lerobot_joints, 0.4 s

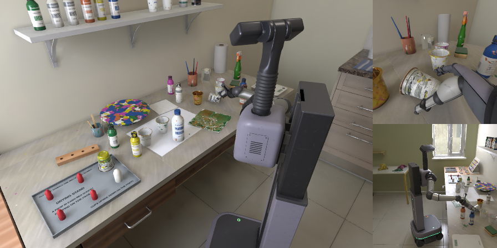R joints 125 128 57 96 -142 -35 99, 343 -644 45, 76 -1 -65, -1 -100 0, 81, tips 13 -10 103, 20 89 104, 5 89 105, -8 34 55. Torso joints 658. Base. Camera 45 782 784, 29 -78 -55, -94 -34 -2
{"j1.pos": 124.6, "j2.pos": 128.3, "j3.pos": 57.2, "j4.pos": 96.3, "j5.pos": -141.7, "j6.pos": -34.9, "j7.pos": 99.3, "grip.pos": 100, "thumb_x.pos": 12.9, "thumb_y.pos": -10.4, "thumb_z.pos": 103.3, "index_x.pos": 20.4, "index_y.pos": 88.8, "index_z.pos": 104.3, "middle_x.pos": 5.5, "middle_y.pos": 89.4, "middle_z.pos": 105.4, "ring_x.pos": -8.1, "ring_y.pos": 33.8, "ring_z.pos": 55.4, "t1.pos": 658.4, "forward.pos": 0.0, "left.pos": 0.0, "turn_left.pos": 0.0}

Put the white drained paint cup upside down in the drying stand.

{"j1.pos": 124.6, "j2.pos": 128.4, "j3.pos": 56.7, "j4.pos": 95.5, "j5.pos": -141.2, "j6.pos": -33.3, "j7.pos": 98.7, "grip.pos": 100, "thumb_x.pos": 12.9, "thumb_y.pos": -6.4, "thumb_z.pos": 104.3, "index_x.pos": 20.4, "index_y.pos": 82.8, "index_z.pos": 105.3, "middle_x.pos": 5.5, "middle_y.pos": 84.4, "middle_z.pos": 105.4, "ring_x.pos": -8.1, "ring_y.pos": 33.8, "ring_z.pos": 54.8, "t1.pos": 658.3, "forward.pos": 0.0, "left.pos": 0.0, "turn_left.pos": 0.0}
